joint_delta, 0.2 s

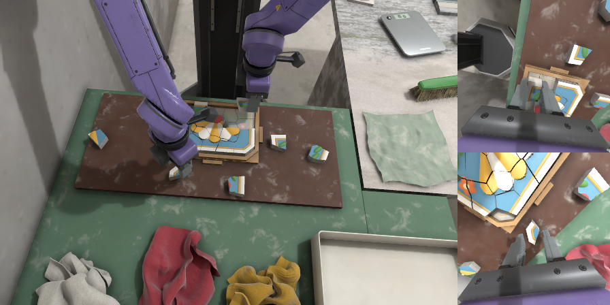R joints 113 -6 22 74 -14 -50 89, 554 -70 63, 0 0 -100, 66 75 0, 37. L joints 125 10 33 121 -63 -40 7, 371 92 77, 0 0 -100, 100 7 0, 27. Torso joints 731. Camera 859 32 704, -48 1 -88, -6 100 5

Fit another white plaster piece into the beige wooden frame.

R476489489484495515503500 L473476483484466530516491
